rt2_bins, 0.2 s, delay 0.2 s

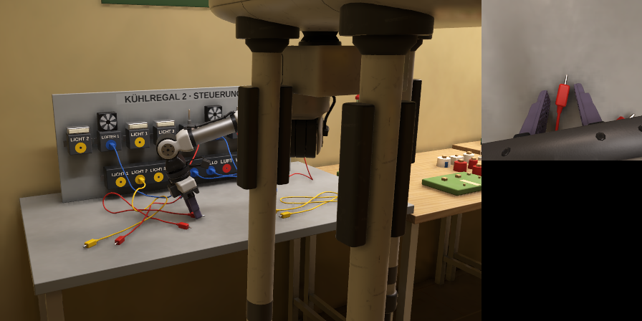R 696 49 18, -3 -34 -94, -100 4 2, 36. Base. Camera -566 554 508, 86 -45 -24, -46 -89 0

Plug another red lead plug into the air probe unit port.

0 128 128 128 128 128 128 255 128 128 128
